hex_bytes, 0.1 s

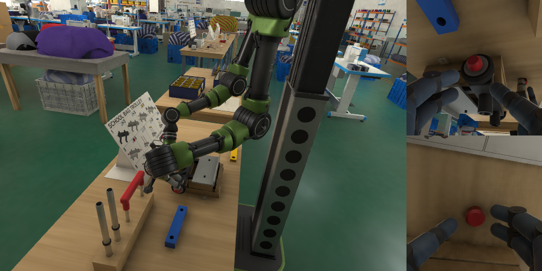R -110 656 861, 0 100 4, -7 -4 100, 35, tips 0 -27 145, 12 26 147, -12 25 147. L -75 564 655, 32 83 46, -84 4 53, 34, tips 0 26 145, 12 -25 146, -12 -25 146. Base. Camera 685, 3 49 87, 100 -7 0

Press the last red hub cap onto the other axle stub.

7FD7FD812800800800B88800800800800800800800800800800800800800800800BB2800800800800800800800800800800800800
